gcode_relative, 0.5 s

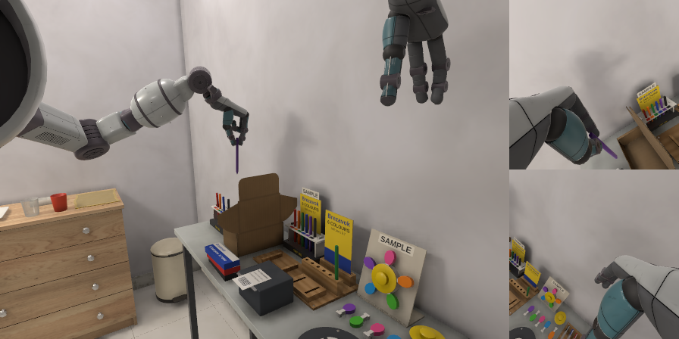R 601 -414 546, 0 0 -100, 100 0 0, 119, tips 21 -14 152, 30 130 154, 6 130 155. L 760 268 406, 2 -1 -100, -98 19 -2, 0, tips 21 -44 153, 24 -69 155, 9 -55 79. Base. Camera 77 -639 542, 63 75 -21, 76 -65 -4

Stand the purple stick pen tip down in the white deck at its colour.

T2 G91 G1 X2.0 Y87.2 Z-77.6 A-0.2 B-0.5 C-0.1 S0.4
